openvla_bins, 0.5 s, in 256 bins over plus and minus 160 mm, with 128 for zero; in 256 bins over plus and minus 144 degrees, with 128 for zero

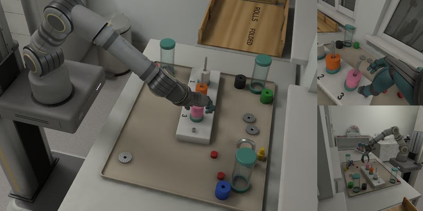R 123 9 1207, 4 40 92, 99 8 -8, 47, tips 13 9 105, 20 69 105, 5 69 105. Base. Camera 969, 0 -71 -70

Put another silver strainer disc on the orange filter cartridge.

128 128 128 128 128 128 191 128 113 127 123 143 127 128 104 96 128 128 128
